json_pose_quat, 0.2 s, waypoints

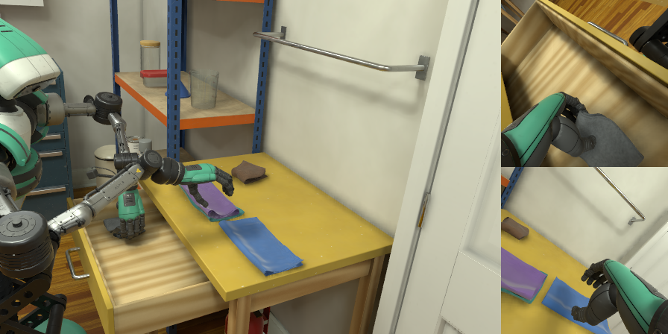R 608 -200 984, 48 11 -87, 85 18 50, 51, tips 15 14 125, 21 79 125, 4 79 125, -13 80 122, -27 82 109. L 369 34 770, -4 40 -91, -11 91 41, 39, tips 15 -20 124, 21 -74 125, 4 -74 125, -12 -74 121, -28 -76 109. Base. Camera 385 -1254 1515, 27 89 -38, 96 -26 7
{"right": {"position": [0.608, -0.200, 0.984], "rotation": [0.159, 0.607, 0.752, 0.201], "gripper": 0.051, "thumb": [0.015, 0.014, 0.125], "index": [0.021, 0.079, 0.125], "middle": [0.004, 0.079, 0.125], "ring": [-0.013, 0.080, 0.122], "little": [-0.027, 0.082, 0.109]}, "left": {"position": [0.369, 0.034, 0.770], "rotation": [0.010, 0.059, -0.977, -0.207], "gripper": 0.039, "thumb": [0.015, -0.020, 0.124], "index": [0.021, -0.074, 0.125], "middle": [0.004, -0.074, 0.125], "ring": [-0.012, -0.074, 0.121], "little": [-0.028, -0.076, 0.109]}, "base": [0.000, 0.000, 0.000]}

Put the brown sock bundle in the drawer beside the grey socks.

{"right": {"position": [0.609, -0.200, 0.984], "rotation": [0.161, 0.607, 0.752, 0.202], "thumb": [0.015, 0.013, 0.125], "index": [0.021, 0.080, 0.125]}, "left": {"position": [0.371, 0.032, 0.772], "gripper": 0.038, "thumb": [0.015, -0.020, 0.125], "index": [0.021, -0.073, 0.125], "middle": [0.004, -0.073, 0.125]}}
